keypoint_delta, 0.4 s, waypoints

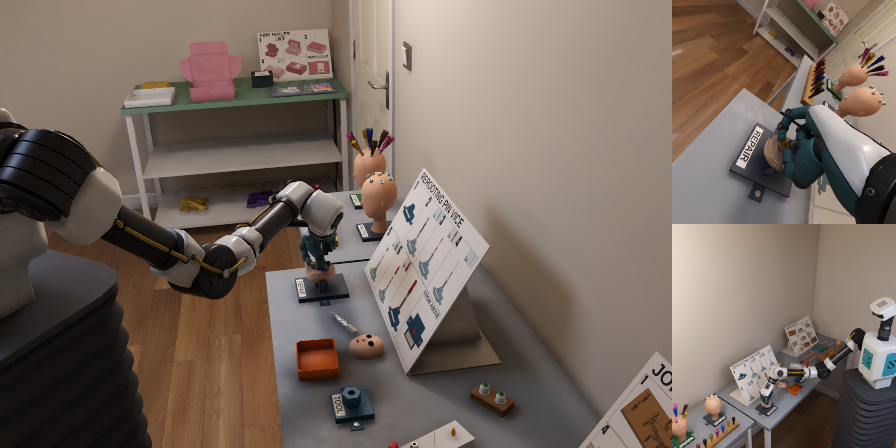R -78 714 1286, -1 100 5, -15 -5 99, 0, tips 9 36 106, 27 56 109, 6 45 69, -10 41 62, -21 40 57. Base. Camera 778, -2 42 91, 100 4 0

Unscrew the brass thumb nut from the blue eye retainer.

R501501500500500494498499508t508495500i494507500m500500499r500500500l500500500 B500500500
